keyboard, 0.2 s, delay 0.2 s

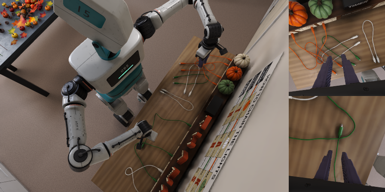R -78 1063 104, -2 100 -4, -88 0 47, 26. L 259 892 499, 4 100 -5, -69 0 -72, 26. Base. Camera 1123, -8 94 32, 100 9 0

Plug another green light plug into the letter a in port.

R> a1 f18 s3 x8
